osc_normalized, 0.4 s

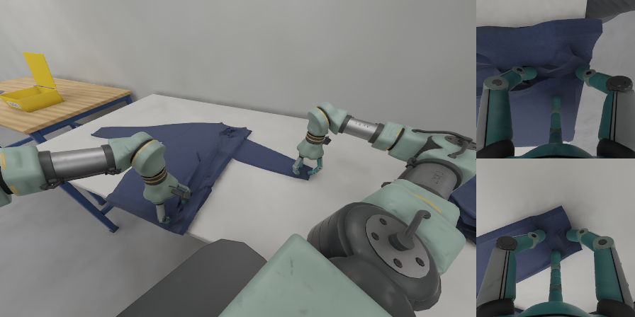R 268 -569 16, 0 0 -100, -75 66 0, 40, tips 0 -27 147, 25 14 146, -24 14 147. L 451 -76 19, 0 1 -100, -82 57 0, 66, tips 0 44 146, 37 -21 145, -31 -18 147. Base. Head -41 41. Camera 88 -58 490, 57 -49 -66, -65 -76 0

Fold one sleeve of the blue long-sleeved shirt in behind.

[0.012, 0.005, -0.001, 0.000, 0.000, 0.000, 0.63, 0.000, 0.036, 0.000, -0.016, -0.010, -0.001, 0.029, -0.013, -0.001, 0.006, 0.018, -0.007, 0.000, 0.000, 0.000, 0.70, 0.000, -0.171, -0.024, -0.210, 0.124, -0.047, 0.178, 0.101, -0.073, 0.000, 0.000, 0.000, 0.000, 0.000]
